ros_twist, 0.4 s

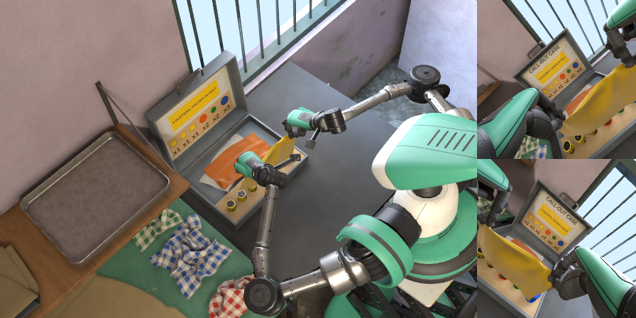R 546 -12 231, 25 5 -97, 96 14 25, 0, tips 13 42 121, 23 42 123, 6 55 122, -10 43 56, -22 42 51. L 549 180 231, 26 -4 -96, -96 14 -26, 0, tips 14 -41 122, 24 -46 124, 5 -53 122, -10 -43 56, -22 -41 51. Base. Camera -212 771 1751, 45 -33 -83, -70 -71 -10

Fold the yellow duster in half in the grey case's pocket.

right_twist: {linear: {x: 0.000, y: 0.000, z: 0.000}, angular: {x: 0.00, y: 0.00, z: 0.00}}
right_gripper: {position: 0.000}
right_thumb: {thumb_x: 0.000, thumb_y: 0.000, thumb_z: 0.000}
right_index: {index_x: 0.000, index_y: 0.000, index_z: 0.000}
right_middle: {middle_x: 0.000, middle_y: 0.000, middle_z: 0.000}
right_ring: {ring_x: 0.000, ring_y: 0.000, ring_z: 0.000}
right_little: {little_x: 0.000, little_y: 0.000, little_z: 0.000}
left_twist: {linear: {x: 0.000, y: 0.000, z: 0.000}, angular: {x: 0.00, y: 0.00, z: 0.00}}
left_gripper: {position: 0.000}
left_thumb: {thumb_x: 0.000, thumb_y: 0.000, thumb_z: 0.000}
left_index: {index_x: 0.000, index_y: 0.000, index_z: 0.000}
left_middle: {middle_x: 0.000, middle_y: 0.000, middle_z: 0.000}
left_ring: {ring_x: 0.000, ring_y: 0.000, ring_z: 0.000}
left_little: {little_x: 0.000, little_y: 0.000, little_z: 0.000}
cmd_vel: {linear: {x: 0.023, y: 0.052}, angular: {z: 0.000}}
